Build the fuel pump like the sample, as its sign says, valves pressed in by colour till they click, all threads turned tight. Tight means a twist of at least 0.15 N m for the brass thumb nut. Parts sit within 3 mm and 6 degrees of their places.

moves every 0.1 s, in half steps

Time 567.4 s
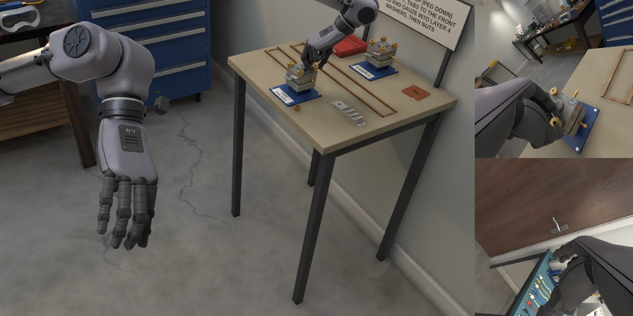C542 R456631356464587466556490418096t515488623i526605624m505606625r484606622l460602603e378603402 L561678551500600500600500500013t515467624i522440625m505439625r488457556l472460550e513598545

L500498498500478500500
L500498498500442500500i500498500m500499500
L498498500500404500500t500500499m500499500
L498498502500386500500t500501500i500498500m500498500
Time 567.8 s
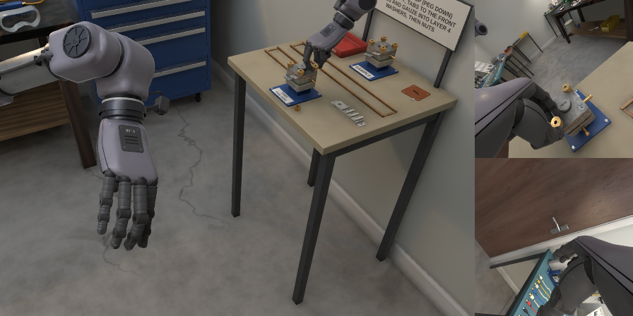C542 R456631356464587466556490418096t515488623i526605624m505606625r484606622l460602603e378603401 L560677551500600501592500539016t514469624i522437625m505438625r488457556l472460550e513595552

L498498502500382500500t500501500m500499500
L498498500498378498500
L498498500498380498500t500501500i500501500r500501502l500501501
L498498500498380498500i500500501m500499500r500501505l500501504
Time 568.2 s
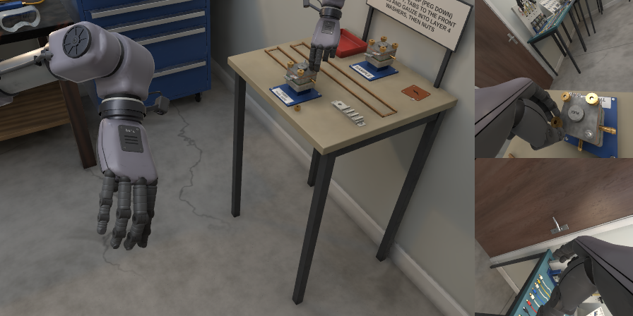C542 R456631356464587466556490418096t515488623i526605624m505606625r484606622l460602603e378603401 L560677551500600502519499598018t514470624i522437625m505437625r488458557l472461551e502588574

L500498498498384498500i500499500r500501505l500501505
L498500498498396498500i500499500r500501505l500501505
L498500498498412498500r500501505l500501504
L500500498498424498500r500501505l500501504
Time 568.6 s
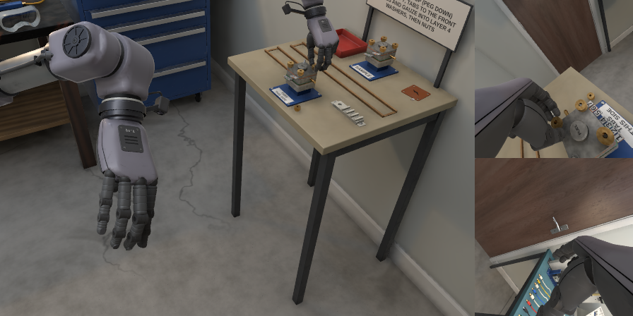C542 R456631356464587466556490418096t515488623i526605624m505606625r484606622l460602603e378603401 L560677551499600501450499587020t514470624i522436625m505436625r489459563l473462557e489580587

L500500500500428498500
L500500498500432496500
L500500496500434496500
L500500496500432496500
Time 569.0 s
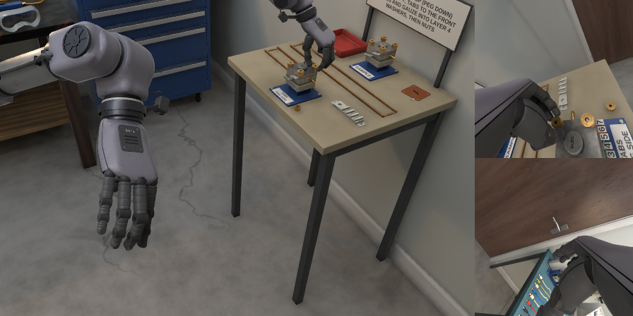C542 R456631356464587466556490418096t515488623i526605624m505606625r484606622l460602603e378603402 L560677551499600500415499552020t514470624i522436625m505436625r489460566l473462559e477584586

L502500496500430498500
L502500498500426498500
L502500498502422498500
L502500500502406498500
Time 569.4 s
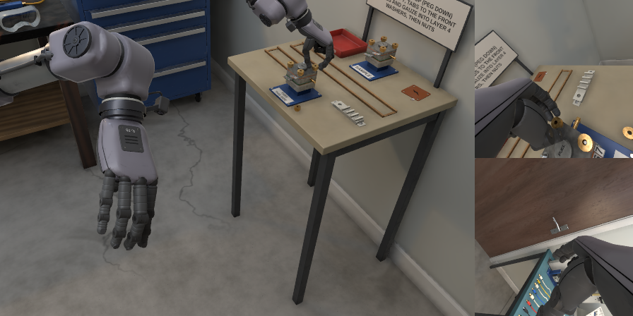C542 R456631356464587466556490418096t515488623i526605624m505606625r484606622l460602603e378603402 L560677550499600499400499499020t514470624i522436625m505436625r489460566l473462559e468592578

L502500498502392498500
L502500500502382498500
L502500500502380500500
L504500500502378500500
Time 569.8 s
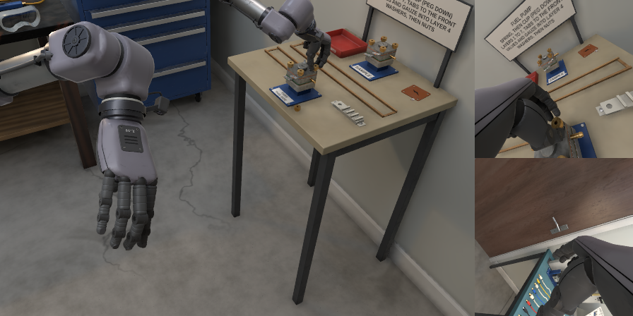C542 R456631356464587465556490418096t515488623i526605624m505606625r484606622l460602603e378603402 L561677550501600499435499424020t514471624i522436625m505436625r489460566l473462559e468604561

L502500500502380502500
L500500500502380502500
L500498500502378502500
L502498500502380502500t501500500
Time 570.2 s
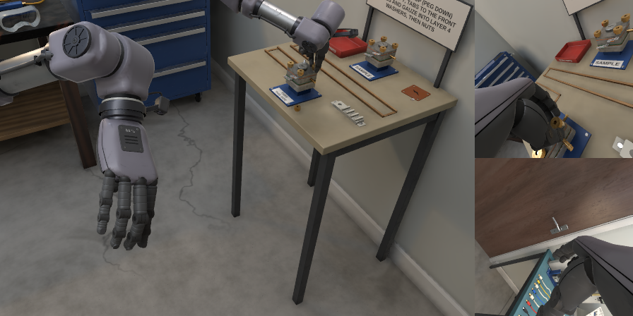C542 R456631356464587465556490418096t515488623i526605624m505606625r484606622l460602603e378603402 L561677550502600499515499401020t514471624i522436625m505436625r489460566l473462559e484609545

L502500502500380504500
L500500502500378504500
L498500502500388504500
L498498502500428502500
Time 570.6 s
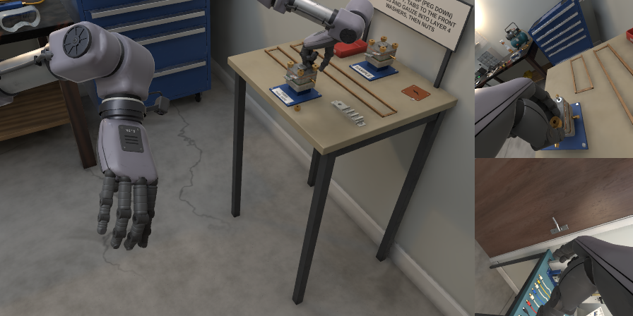C542 R456631356464587465556490418096t515488623i526605624m505606625r484606622l460602603e378603402 L561678551501600500583500444020t515471624i522436625m505436625r489460566l473462559e503604540

L498498500500472502500
L498500498
hold
hold
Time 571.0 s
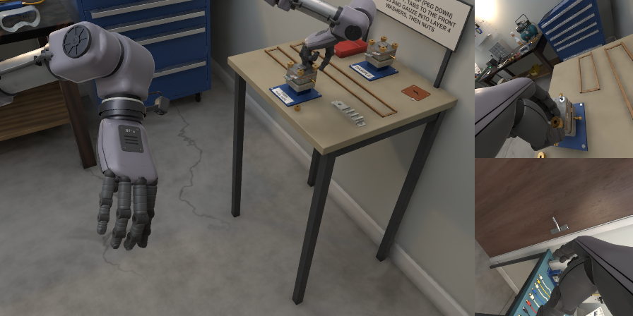C542 R456631356464587466556490418096t515488623i526605624m505606625r484606622l460602603e378603402 L561677551500600500586500448020t515471624i522436625m505436625r489460566l473462559e506603540

hold
L500500500500508500500t500497500i500503500m500503500
L500500498500522500500t500495500i500504500m500504500
L498502498500560500500i500505500m500505500
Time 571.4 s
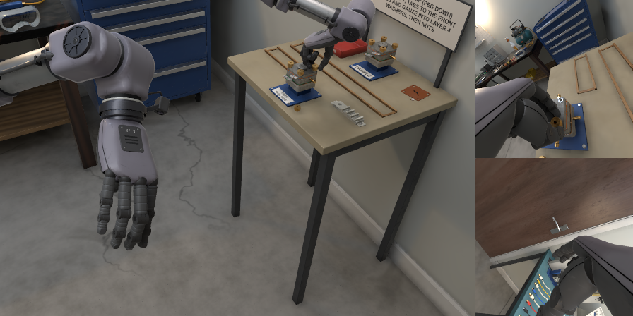C542 R456631356464587466556490418096t515488623i526605624m505606625r484606622l460602603e378603402 L561677551500600500582500442016t515469624i522438625m505438625r489460566l473462559e505604540

L498502498498598500500t500495500i500505500m500505500
L498502498500616500500t500495498i500503499m500503498
L498502496500622500500t501483494i499508497m500507496r500500498l500500498
L498502496500622500500t502472488i499512495m500511494r500500497
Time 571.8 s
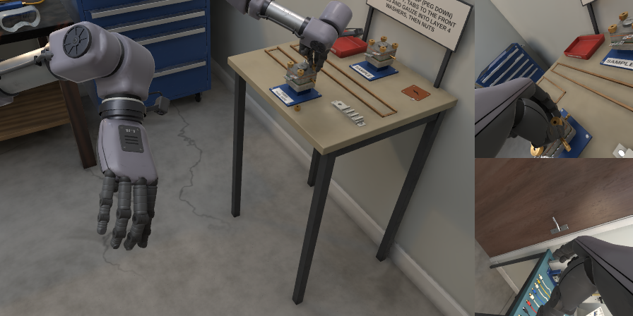C542 R456631356464587466556490418096t515488623i526605624m505606625r484606622l460602603e378603402 L561678550499600500508500400012t516466624i522440625m505439625r489459565l473462558e488609543

L498500498500622498500t502471487i499515494m500513494l500500497
L498500500500622498500t502471487i499515494m500514493r500500497
L498500500500622498500t502472488r500500497l500500498
L498500500500620498500l500500498
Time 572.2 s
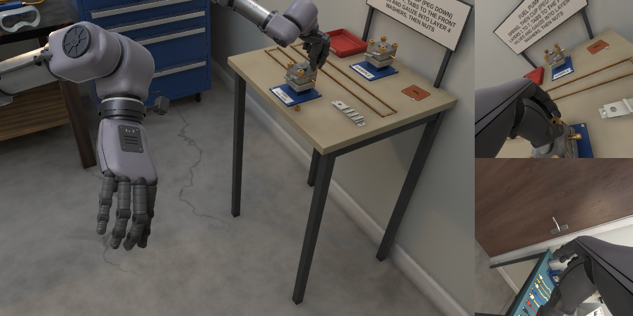C542 R456631356464587466556490418096t515488623i526605624m505606625r484606622l460602603e378603401 L561678550500600500428500431010t516465624i522441625m505440624r489459561l473462556e470606557

L498500502498618500500m500514494r500500497l500500498
L498500502498620500500
L498500502498616500500r500499497l500499498
L498498502498602498500
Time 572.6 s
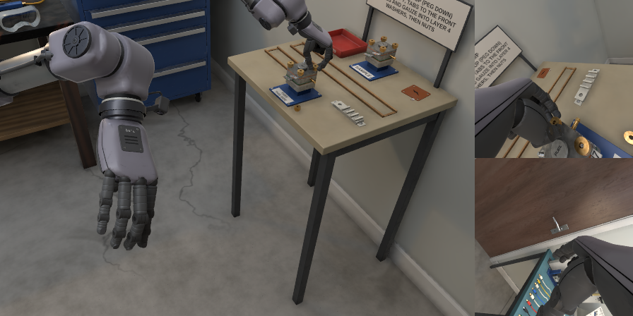C542 R456631356464587466556490418096t515488623i526605624m505606625r484606622l460602603e378603401 L560678550499600501400499508010t516465624i522441625m505440625r488459558l473462553e467594576

L500500502498580498500
L500500502498572500500r500499499l500499498
L500500502498568500500
L502500502498566500500
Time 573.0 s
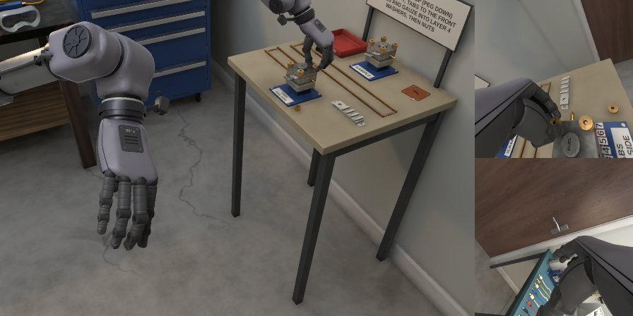C542 R456631356464587466556490418096t515488623i526605624m505606625r484606622l460602603e378603402 L560678550500600500418500557010t516465624i522441625m505440625r488458557l472461551e474586585

L502500502500566502500
L502500502500568502500
L502500502500576502500
L502500500498580502500
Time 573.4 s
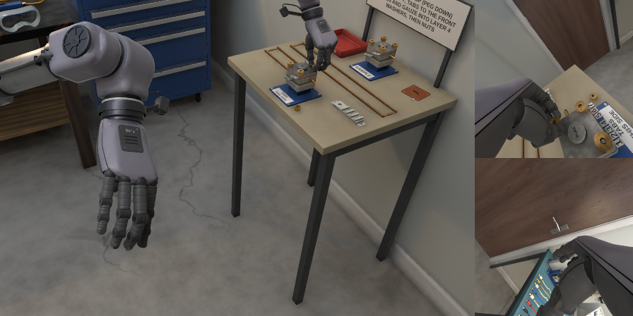C542 R456631356464587466556490418096t515488623i526605624m505606625r484606622l460602603e378603402 L560678551500600501457499590010t516465624i522441625m505440625r488458557l472461551e487580587

L502498500498588502500
L502498500498600500500
L504500500498616502500
L504500500500620502500
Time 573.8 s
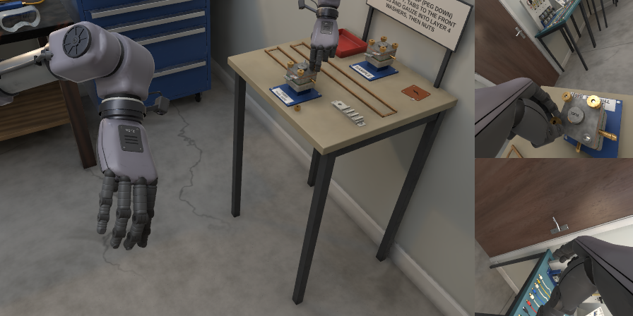C542 R456631356464587465556490418096t515488623i526605624m505606625r484606622l460602603e378604402 L560678551501600500530499595010t516465624i522441625m505440625r488458557l472461551e500586576

L504500498500622502500
L502500498500622502500
L502500496502620502500
L502500496502622502500
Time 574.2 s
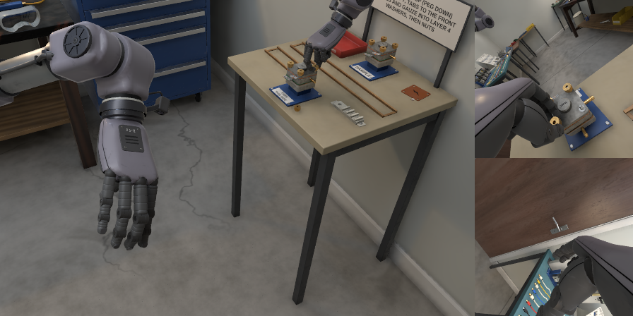C542 R456631356464587465556490418096t515488623i526605624m505606625r484606622l460602603e378604402 L560678551502600500593499538010t516465624i522441625m505440625r488458557l472461551e512594555

L502498496502610504500
L500498494502566504500
L500500496502524502500
L498500496
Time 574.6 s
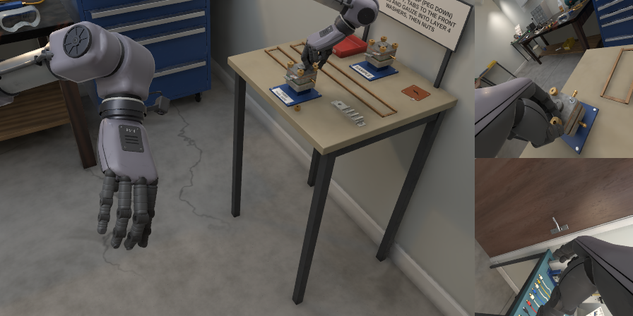C542 R456631356464587466556490418096t515488623i526605624m505606625r484606622l460602603e378603402 L561678551500600500600500498010t516465624i522441625m505440625r488458557l472461551e513598545

hold
hold
L500500498500498500500t500479492i499510497m500510496l500499500
L500500498500496500500t500494498i500503499m500503499l500499500
L500498498500488500500t500501500i500499500m500499500l500501500
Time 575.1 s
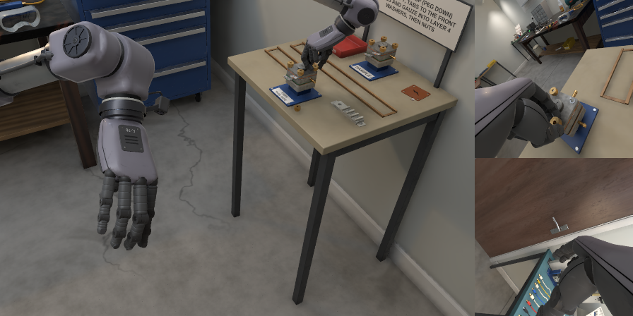C542 R456631356464587466556490418096t515488623i526605624m505606625r484606622l460602603e378603402 L561678551500600501600500499011t516466624i522440625m505439625r488458557l472460551e513598545

L500498498498476500500l500501500
L498498500500440500500t500500499i500499500
L498498500500404500500t500500499i500499500m500499500
L498498502500384500500t500502500i500497500m500497500
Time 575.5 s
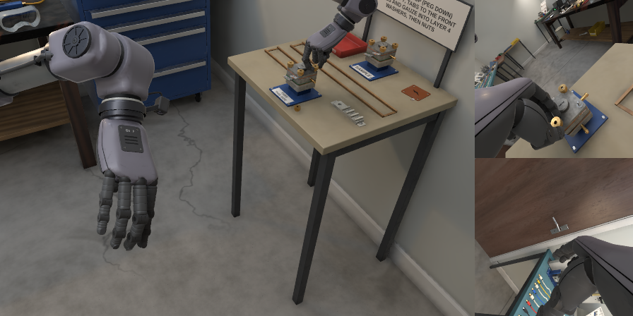C542 R456631356464587466556490418096t515488623i526605624m505606625r484606622l460602603e378603401 L560678551500600501592499539015t516469624i522438625m505438625r488458557l472461551e513595552

L498498500498380500500
L498498500498378500500m500499499
L498498500498378498500t500501500i500500499m500501500r500501503l500501502
L500500498498380498500i500501500m500501500r500501505l500501504
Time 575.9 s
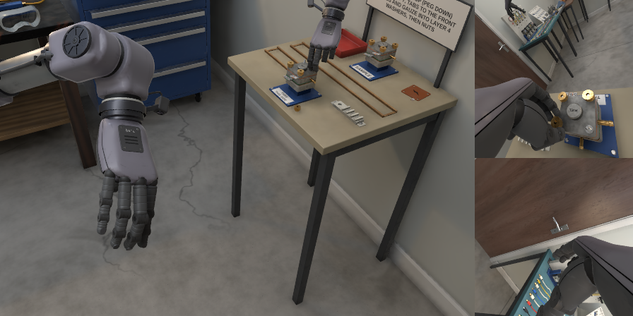C542 R456631356464587466556490418096t515488623i526605624m505606625r484606622l460602603e378603401 L560677551500600502530498595019t516470624i522436625m505436625r488458557l473461551e502588573

L498500498498380498500i500500501m500500501r500502506l500501505
L498498498498398498500i500499501m500499500r500501505l500501505
L498500500498414498500t499500500r500501504l500501505
L500502500498424498500r500500503
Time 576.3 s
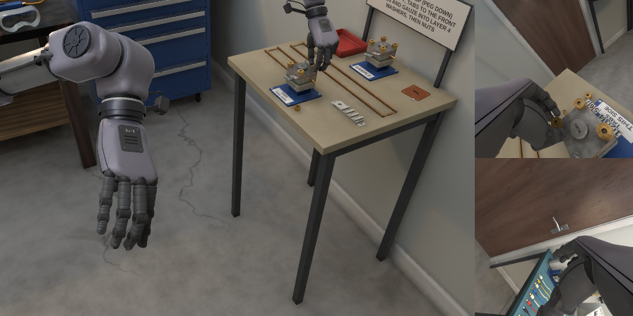C542 R456631356464587466556490418096t515488623i526605624m505606625r484606622l460602603e378603401 L560677551499600501463498593020t516471624i522436626m505436625r489460563l473462557e489580587

L500500498500428498500r500500502l500500502
L500498496500430496500
L500498496500432496500
L500500496500434496500
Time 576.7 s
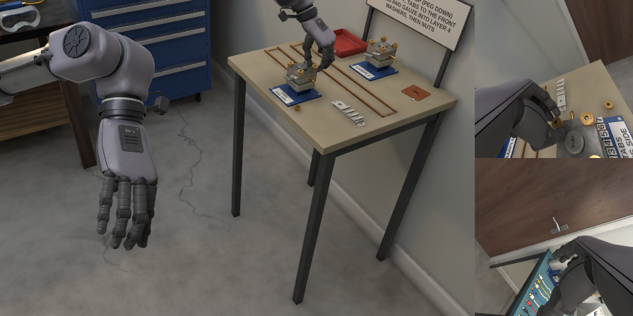C542 R456631356464587466556490418096t515488623i526605624m505606625r484606622l460602603e378603402 L560677551499600500418499557020t515471624i522436626m505436625r489460566l473463559e477584586

L502500498500432498500
L502502498500428498500
L502500500502424498500
L500502498502410498500
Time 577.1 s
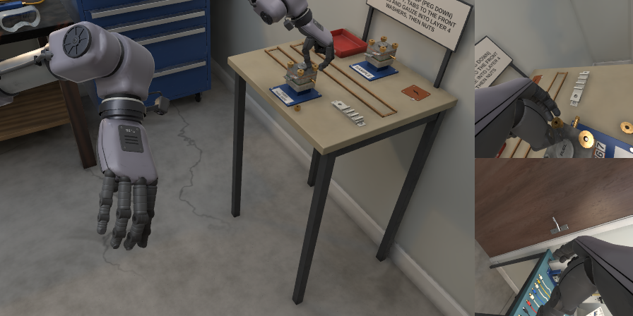C542 R456631356464587465556490418096t515488623i526605624m505606625r484606622l460602603e378603402 L560677550499600499400499510020t515471624i522436626m505436625r489460566l473463559e468592579

L502500498502392498500
L504500498502380498500
L504500500502380500500
L502500500502380500500
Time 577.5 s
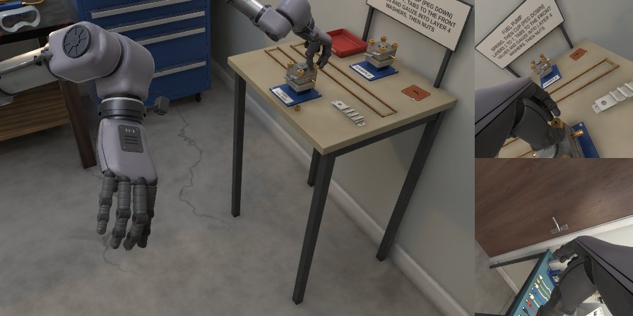C542 R456631356464587465556490418096t515488623i526605624m505606625r484606622l460602603e378603402 L561677550500600499425500434020t515471624i522436626m505436625r489460566l473463559e468604562

L502500500502378502500
L502500500502382502500
L502500502502380502500
L500500500500378502500
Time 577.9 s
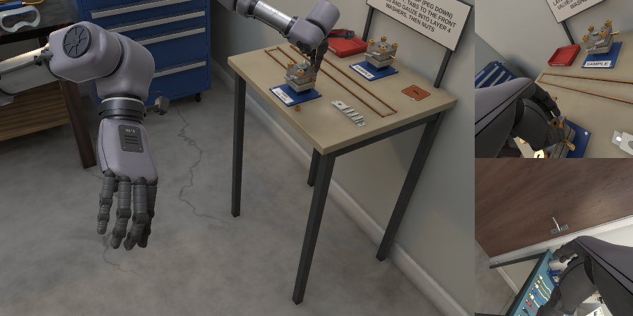C542 R456631356464587465556490418096t515488623i526605624m505606625r484606622l460602603e378603402 L561678551501600499503499400020t515471624i522436626m505436625r489460566l473463559e484609545

L500500502500380502500
L500500502500380504500
L498500502500384504500
L498498500500424502500
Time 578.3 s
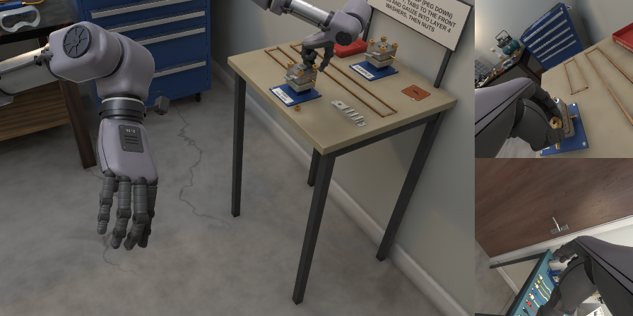C542 R456631356464587465556490418096t515488623i526605624m505606625r484606622l460602603e378603402 L561678551501600500571499429020t515471624i522436626m505436625r489460566l473463559e503604540

L498498500500468502500
hold
hold
L498500500498508500500t500499500i500502499m500501500
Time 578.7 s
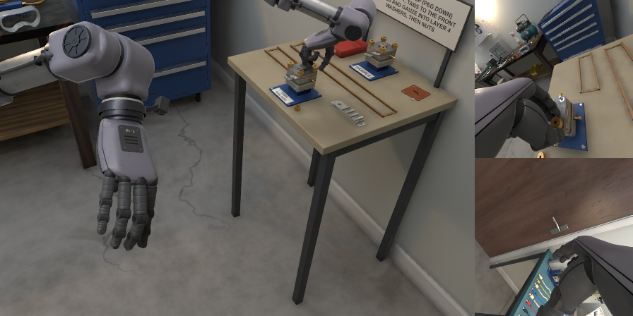C542 R456631356464587466556490418096t515488623i526605624m505606625r484606622l460602603e378603402 L561678551500600501586500448020t515471624i522436626m505436625r489460566l473463559e506603540

L498502496498522500500t500496500i499506499m500504500
L498502496500560500500i500505500
L500502498500596500500t500496500m500504500
L498502498500616500500t500501500i500501500m500500501
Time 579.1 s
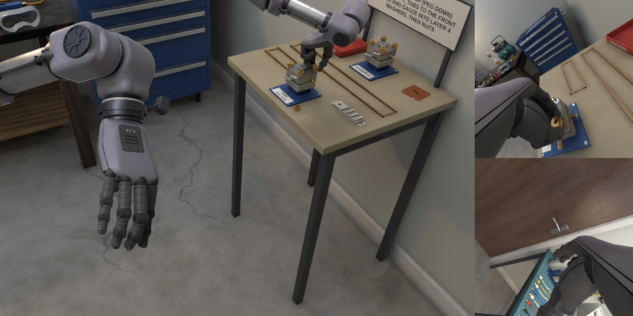C542 R456631356464587466556490418096t515488623i526605624m505606625r484606622l460602603e378603402 L561678550500600500558500419015t515468624i522438626m505439625r489460566l473463559e498607540

L498502498500620500500t501489497i500506498m500504499r500500499l500500499
L500500498500622498500t502478491i499512495m500509495r500500497l500500497
L500500498500620498500t503470487i499516494m500514493
L498500500500622498500t503472488r500500497
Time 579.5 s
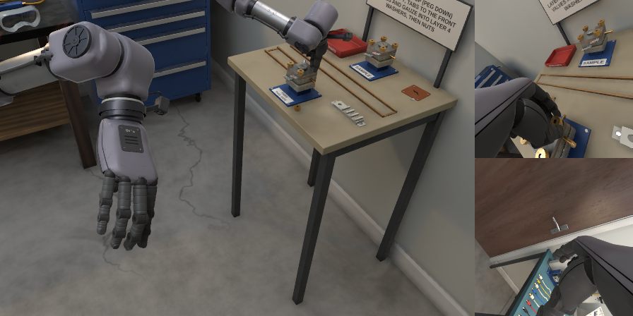C542 R456631356464587466556490418096t515488623i526605624m505606625r484606622l460602603e378603402 L560678550499600499475499403010t515465623i522439625m505441624r489460563l473463557e478609548

L500498500500622498500i499516494r500500497l500500498
L500498500500624498500l500500498
L500498500500622498500r500500497l500500498
L500498500498622500500r500499497l500500498
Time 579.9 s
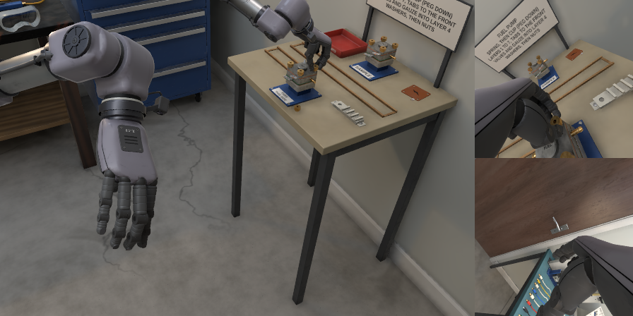C542 R456631356464587466556490418096t515488623i526605624m505606625r484606622l460602603e378603401 L560678550499600501410500457010t515465624i522440625m505441624r489460560l473463555e466601567

L500498500498618500500
L500498500498600498500r500499498l500499498
L500498500498584498500
L502498500498570500500r500499498l500499498
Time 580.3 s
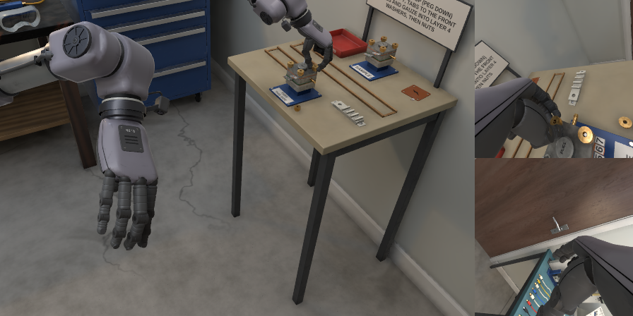C542 R456631356464587466556490418096t515488623i526605624m505606625r484606622l460602603e378603401 L560678550500600501404500529010t514465624i522440625m505441625r488459557l473462553e470590581

L502498500498568500500
L500500500500568500500
L500500498500566502500r500499499l500499499
L500500498500568502500
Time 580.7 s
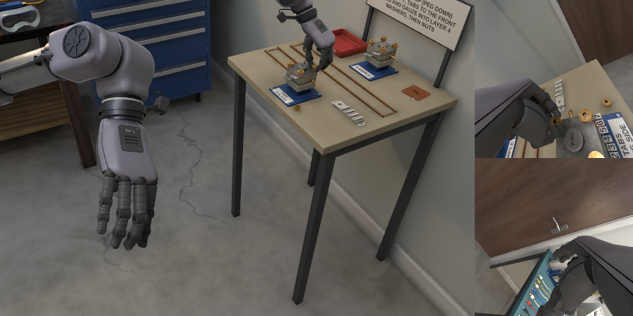C542 R456631356464587466556490418096t515488623i526605624m505606625r484606622l460602603e378603402 L560678551500600501429500570010t514465624i522440625m505441625r488458556l473461551e481582587

L500500498500574502500
L500498498500584502500
L500498498498588502500
L502498498498604502500
